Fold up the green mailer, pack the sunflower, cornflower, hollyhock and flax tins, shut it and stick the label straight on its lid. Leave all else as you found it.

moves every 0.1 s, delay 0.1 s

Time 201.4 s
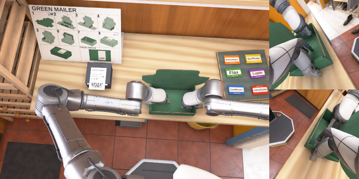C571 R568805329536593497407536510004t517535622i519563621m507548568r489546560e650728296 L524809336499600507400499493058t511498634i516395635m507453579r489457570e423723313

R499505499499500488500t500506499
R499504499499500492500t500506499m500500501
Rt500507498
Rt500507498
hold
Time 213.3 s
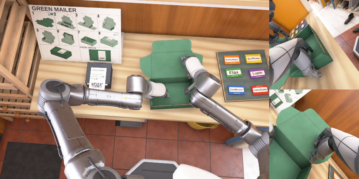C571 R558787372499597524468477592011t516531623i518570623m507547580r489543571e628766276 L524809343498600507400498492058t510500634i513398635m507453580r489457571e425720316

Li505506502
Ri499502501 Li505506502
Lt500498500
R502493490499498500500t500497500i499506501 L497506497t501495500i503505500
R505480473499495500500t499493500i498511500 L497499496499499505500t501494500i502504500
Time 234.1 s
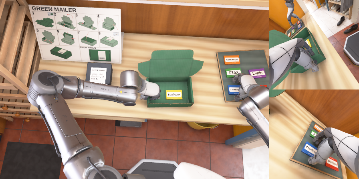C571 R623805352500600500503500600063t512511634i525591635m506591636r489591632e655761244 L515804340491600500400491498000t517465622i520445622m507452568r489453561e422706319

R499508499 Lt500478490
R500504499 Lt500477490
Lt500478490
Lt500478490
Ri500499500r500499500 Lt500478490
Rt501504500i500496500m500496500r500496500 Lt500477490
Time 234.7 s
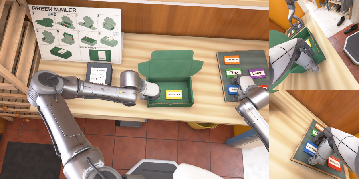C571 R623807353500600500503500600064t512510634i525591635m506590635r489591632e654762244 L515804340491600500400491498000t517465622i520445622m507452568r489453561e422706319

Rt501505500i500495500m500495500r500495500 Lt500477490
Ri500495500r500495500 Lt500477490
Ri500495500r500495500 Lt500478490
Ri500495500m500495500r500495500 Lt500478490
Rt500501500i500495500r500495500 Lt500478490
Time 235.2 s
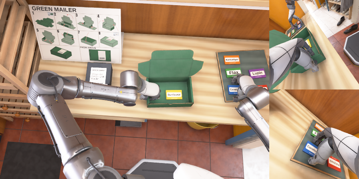C571 R623807353500600501503499600061t512510634i525587635m506588635r489584632e654762244 L515804340491600500400491498000t517465622i520445622m507452568r489453561e422706319

Ri500495500m500495500r500495500 Lt500477490
Rm500495500r500494500 Lt500477490
Ri500495500r500494500 Lt500477490
Rm500495500r500494500 Lt500478490
Ri500495500m500495500r500494500 Lt500478490
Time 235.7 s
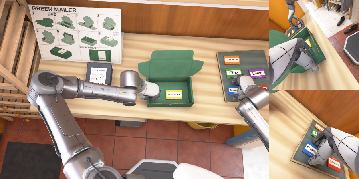C571 R623807353500600501503499600059t512509634i525585635m506583635r489576632e654762244 L515804340491600500400491498000t517465622i520445622m507452568r489453561e422706319

Rm500495500r500494500 Lt500478490
Rm500495500r500494500 Lt500477490
Rm500495500r500499500 Lt500477490
Rm500495500 Lt500478490
Ri500499500m500495500 Lt500478490
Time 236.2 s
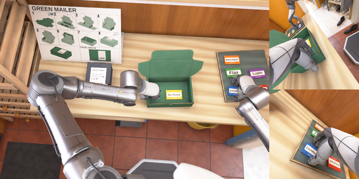C571 R623807353500600501503499600055t512509634i525585636m506574635r489571632e654762244 L515804340491600500400491498000t517465622i520445622m507452568r489453561e422706319

Rm500495500 Lt500478490
Rt501505500m501500500r500503499 Lt500477490
Rt501514499i499494499m500498499 Lt500477490
Rt502523498i499489498m500495498 Lt500478490
Rt502527497i499485498m500493498r500499500 Lt500478490
Rt502525497i499490499m500492498r500498500 Lt500478490
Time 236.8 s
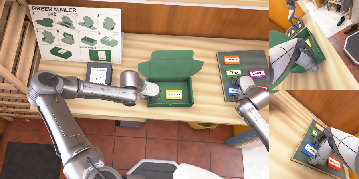C571 R623807352500600501503499600047t512513634i524578634m506575635r489574631e654762244 L515804340491600500400491498000t517465622i520445622m507452568r489453561e422706319

Rt502525496i500492499m500487497 Lt500478490
Rt502526496i499492499m500486497r500497499 Lt500477490
R499496498t502526496 Lt500477490
R496485497t502526496e505495504 Lt500478490
R489475495t501525496i500491498m499485495r500499500e505494507 Lt500478490
R480469493t501524496r500499500 Lt500477490
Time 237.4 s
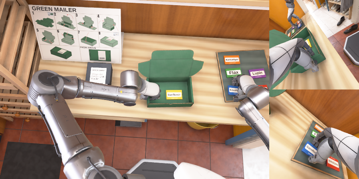C571 R622803352500600501503499600045t513515634i524577635m507575637r489571630e655762244 L515804340491600500400491498000t517465622i520445622m507452568r489453561e422706319

R470469491t501524496 Lt500477490
R463471491t501525496 Lt500478490
R457478491t501525496r500499500 Lt500478490
R452484492499499500500t501525496 Lt500478490
R449489492499498500500t501525496 Lt500477490
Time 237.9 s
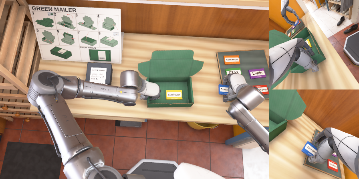C571 R603790348500600501503499600045t513514634i525576635m506575637r489570630e651763250 L515804340491600500400491498000t517465622i520445622m507452568r489453561e422706319

R448492492500498500500t501525496 Lt500477490
R448494493500498500500t501525496r500499500 Lt500478490
R448495495t501525496e468508523 Lt500478490
R448497496t501525496e467507523 Lt500478490
R448500498500498500500t501525496 Lt500478490
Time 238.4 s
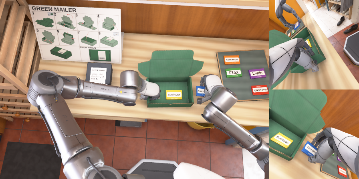C571 R573787345500600501501499600045t513514634i525576635m506575637r489570631e632770263 L515804340491600500400491498000t517465622i520445622m507452568r489453561e422706319

R450504501t501525496r500498500 Lt500477490
R453507502500499501500t501525496 Lt500478490
R460513502t500525496 Lt500478490
R469520502t500525496 Lt500478490
R478525502t500525496e486503501 Lt500478490
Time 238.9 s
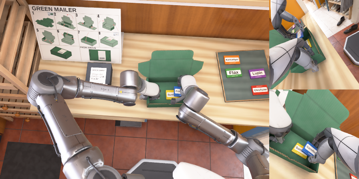C571 R551792347500600500499500600045t513514634i525576635m506575637r489570631e617773270 L514804340491600500400491498000t517465622i520445622m507452568r489453561e422706319

R485528501t500525496m500485494 Lt500478490
R492527501t500525496 Lt500478490
R496525500t500525496 Lt500477490
R500516499t500525496i499492498 Lt500477490
Rt500525495 Lt500478490
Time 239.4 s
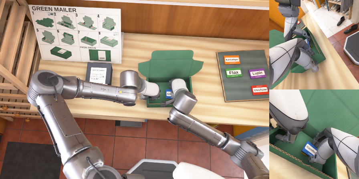C571 R544805348500600500499500600044t513514634i525575635m507574637r489570631e611776268 L514804340491600500400491498000t517465622i520445623m507452568r489453561e422706319

Rt500526495m499485494 Lt500478490
Rt500526495 Lt500478490
R501499499t500526496 Lt500478490
Rt500526496 Lt500478490
Rt500525496 Lt500477490
R501500499t500525496 Lt500477490
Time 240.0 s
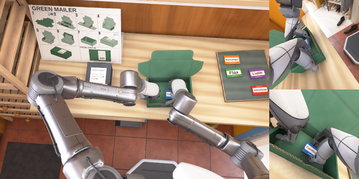C571 R544805348500600501499499600044t513514634i525575635m507574636r489570631e611776268 L514804340491600500400491498000t517465622i520445623m507452568r489453561e422706319

Rt500525496 Lt500478490
R501499499t500526496 Lt500478490
Rt500526496 Lt500478490
Rt500525496 Lt500478490
Rt500525496m499484494r500497499 Lt500478490
Rt499515498i500496499m499490496r500498500 Lt500478490
Rt500503500i500499500m500498500r500499500 Lt500478490
Rt500499500i500501500m500501500r500501500 Lt500478490
Lt500478490
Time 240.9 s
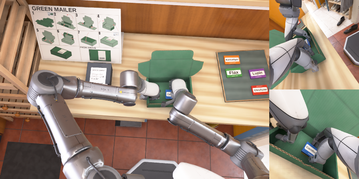C571 R544805348500600501499499600045t512513634i525575634m507575637r489569631e611776268 L514804340491600500400491498000t517465622i520445622m507452568r489453561e422706319

Rt500500499i500502500m500501500r500502500 Lt500478490
Rt500499500m500501500r500502500 Lt500478490
Rt499497500i500505501m500504500r500505500 Lt500478490
Rt499495500i500509501m500511499r500511500 Lt500478490
Rt499495500i500512501m500515499r500516500 Lt500477490
Rt500498500i500509500m500511499r500513500 Lt500478490
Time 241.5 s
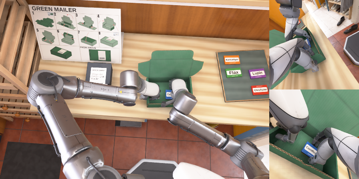C571 R544805348500600500499500600055t512509634i525581635m507580636r489576631e611776268 L514804340491600500400491498000t517465622i520445622m507452568r489453561e422706319

Rt500501500r500510500 Lt500478490
Rt501503500i500502500 Lt500478490
R501493499t501504500 Lt500478490
R504478498 Lt500478490
R510466497 Lt500478490
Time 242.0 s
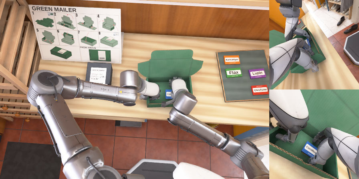C571 R544804348500600501499499600065t512509634i525590636m507591636r489591631e611776268 L514804340491600500400491498000t517465622i520445622m507452568r489453561e422706319

R519465496 Lt500478490
R530470495 Lt500478490
R541478496e530492498 Lt500478490
R548486497e537491493 Lt500478490
R552493499e539490487 Lt500478490
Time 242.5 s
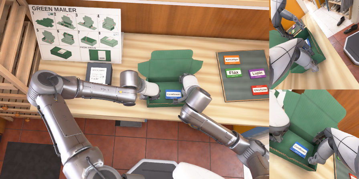C571 R557789346499600501499499600064t512511634i525590636m507591636r489591631e620773268 L514804340491600500400491498000t517465622i520445622m507452568r489453561e422706319

R554497500 Lt500478490
R555499500500499499500 Lt500478490
R555500500 Lt500478490
R554500501 Lt500478490
R554500501500499500500 Lt500478490
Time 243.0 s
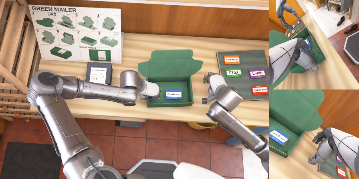C571 R586787346500600501498499600064t512511634i525590636m507591636r489591631e641767258 L514804340491600500400491498000t517465622i520445622m507452568r489453561e422706319

R554500501 Lt500478490
R554500501 Lt500478490
R554500501500500500500e530478482 Lt500478490
R554500501 Lt500478490
R554501501500500500500 Lt500478490
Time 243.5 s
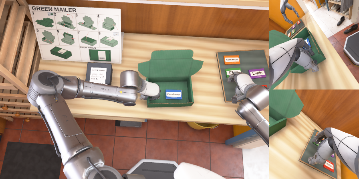C571 R615788347500600500496500600064t512511634i525590636m507591636r489591631e659758246 L515804340491600500400491498000t517465622i520445622m507452568r489453561e422706319

R554500501500499500500 Lt500478490
R554500501 Lt500478490
R554500501 Lt500478490
R553500501 Lt500478490
R544499501 Lt500478490
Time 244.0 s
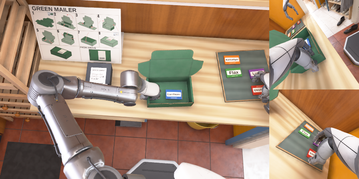C571 R644789347499600500495500600064t512511634i525590636m507591636r489591631e671745237 L515804340491600500400491498000t517465622i520445622m507452568r489453561e422706319

R524499500501500499500 Lt500478490
Lt500478490
Lt500478490
Lt500478490
R499499499 Lt500478490
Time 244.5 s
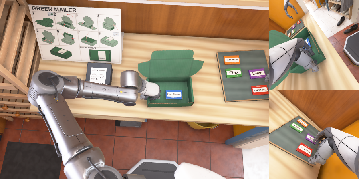C571 R656789348500600501495499600064t512511634i525590636m507591636r489591631e674741235 L515804340491600500400491498000t517465622i520445622m507452568r489453561e422706319

R499500499 Lt500478490
R496510502 Lt500478490
R492523506 Lt500478490
R490530508 Lt500478490
R490530507 Lt500478490
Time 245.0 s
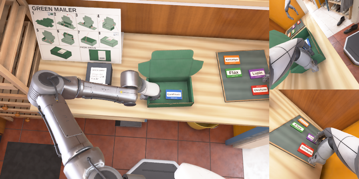C571 R655794349500600500495500600064t512511634i525590636m507591636r489591631e672744236 L515804340491600500400491498000t517465622i520445622m507452568r489453561e422706319

R493525504 Lt500478490
R497519501 Lt500478490
R499511504 Lt500478490
R499505510500500500500 Lt500478490
R498503508 Lt500478490
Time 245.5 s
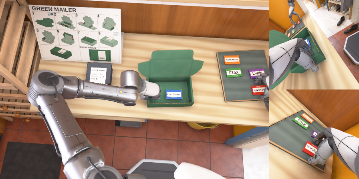C571 R653806352500600500495500600064t512511634i525590636m507591636r489591631e666751239 L515804340491600500400491498000t517465622i520445622m507452568r489453561e422706319

R499504500 Lt500478490
R500504495 Lt500478490
Lt500478490
Lt500478490
Rt500498500 Lt500478490
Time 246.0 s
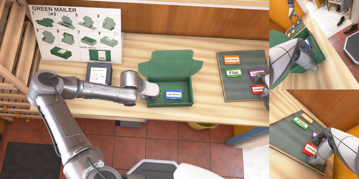C571 R653807354500600501495499600063t512512634i525591636m507591635r489591631e665751241 L515804340491600500400491498000t517465622i520445622m507452568r489453561e422706319

Rt500501500m500499500r500499500 Lt500478490
Rt501504500i500496500m500496500r500496500 Lt500478490
Rt501505500i500495500m500495500r500495500 Lt500478490
Rr500495500 Lt500478490
Rm500495500r500495500 Lt500478490
Rm500495500r500495500 Lt500478490
Rt500501500i500495500r500495500 Lt500478490
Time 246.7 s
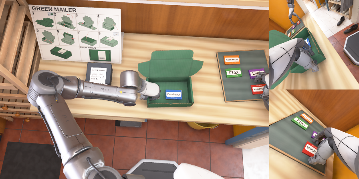C571 R653807354500600501495499600061t512512634i525590636m507589635r489585631e665751241 L515804340491600500400491498000t517465622i520445622m507452568r489453561e422706319

Rm500495500r500495500 Lt500478490
Rr500495500 Lt500478490
Rm500495500r500495500 Lt500478490
Ri500495500m500495500r500495500 Lt500478490
Rr500495500 Lt500478490
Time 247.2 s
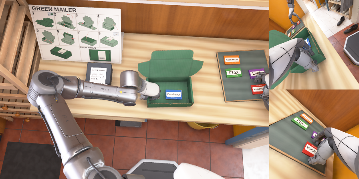C571 R652807354500600501495499600060t512512634i525589636m507587635r489577631e665751241 L515804340491600500400491498000t517465622i520445622m507452568r489453561e422706319

Ri500495500m500495500r500495500 Lt500478490
Ri500495500m500495500r500500499 Lt500478490
Rm500495500r500501500 Lt500478490
Ri500495500m500495500 Lt499478490
Ri500495500 Lt499478490
Ri500494499 Lt499478490
Ri500494499m500494499 Lt499478490
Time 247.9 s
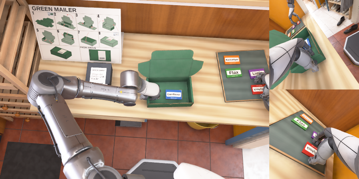C571 R652807354500600502495498600057t512511634i525584636m507585636r489575632e665751241 L515804340491600500400491498000t517465622i520445622m507452568r489453561e422706319

Ri500494499 Lt499478490
Ri500496500 Lt499478490
Ri500496500m500495500 Lt499478490
Rm500496500 Lt499478490
Ri500496500m500496500 Lt499478490
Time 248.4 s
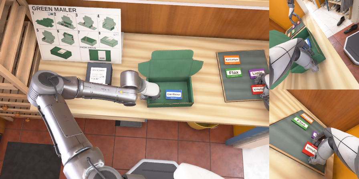C571 R652807354500600501495499600050t512512634i525578635m507579635r489576632e665751241 L515804340491600500400491498000t517465622i520445622m507452568r489453561e422706319

Rm500495500 Lt499478490
Ri500496500 Lt499478490
Ri500495500m500501500 Lt499478490
Lt499478490
Ri500494500 Lt499478490
Lt499478490
Ri500493499 Lt499478490
Rt501507500i499496499m500499500r500499499 Lt499478490
Rt501516499i499491498m499497499r500497499 Lt499478490
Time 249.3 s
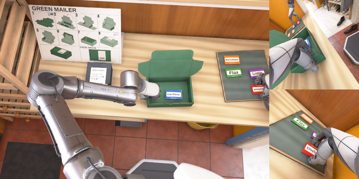C571 R653807354500600502495498600048t512512634i525576636m507577635r489575632e665751241 L515804340491600500400491498000t517465622i520445622m507452568r489453561e422706319

Rt502524497i499487497m499494499 Lt499478490
Rt502526496i499484496m500494498 Lt499478490
Rt502525496i498482496m500492498r500497499 Lt499478490
R499503497t502525496 Lt499478490
R497495496t501525496 Lt499478490
R495484495t501525496i499482495 Lt499478490
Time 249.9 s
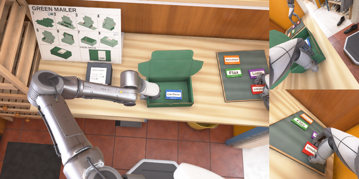C571 R652807354500600501495499600044t513515634i525576636m506576635r489574631e665751241 L515804340491600500400491498000t517465622i520445622m507452568r489453561e422706319

R487473495t501525495i499483495 Lt499478490
R477469492t501526495 Lt499478490
R468470491t501526496r500500501 Lt499478490
R461473491t501526496 Lt499478490
R454480491t501526495 Lt499478490
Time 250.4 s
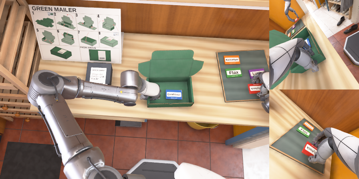C571 R641794351500600501495499600044t513515634i525575636m507576635r489572631e667750240 L515804340491600500400491498000t517465622i520445622m507452568r489453561e422706319

R450488492t501526495i498484496r500499500 Lt499478490
R447492494t501526495r500498500 Lt499478490
R446495494500501500500t501526495 Lt499478490
R446496494t501526495 Lt499478490
R446496494t501526495 Lt499478490
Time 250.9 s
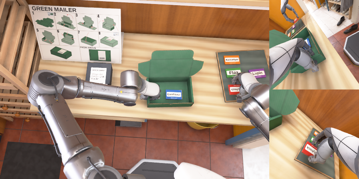C571 R614789348500600501496499600044t513515634i525575636m507576635r489572631e659758246 L515804340491600500400491498000t517465622i520445622m507452568r489453561e422706319

R446496494t501526495r500498500 Lt499478490
R446496495t501526495 Lt499478490
R446496495t501526495e468514525 Lt499478490
R446496495499501500500t500526495r500497499e466512525 Lt499478490
R446498496t500526495e463512524 Lt499478490
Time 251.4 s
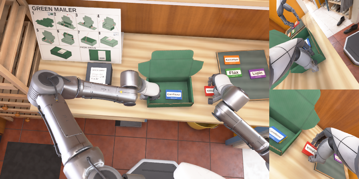C571 R585787346500600501496499600044t513515634i525575636m507576635r489571632e643767257 L515804340491600500400491498000t517465622i520445622m507452568r489453561e422706319

R446500497t500526495e461511522 Lt499478490
R448503499t500526495e461509519 Lt499478491
R450505502t500526495e462507517 Lt499478490
R455511502500500501500t500526495e466506513 Lt499478490
R462516502t500526495e472506508 Lt499478490
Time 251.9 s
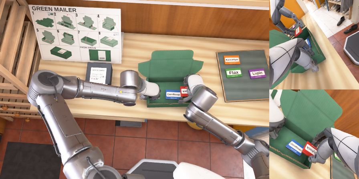C571 R557789346500600500497500600044t513515634i525575636m507576635r489571632e622772268 L514804340491600500400491498000t517465622i520445622m507452568r489453561e422706319

R472521502t500526495e479505503 Lt499478491
R480525502t500526495e486504498 Lt499478491
R489526501t500526495e492504495 Lt499478490
R495524500t500526495e497504494 Lt499478490
R499515499t500526495e500502496 Lt499478490
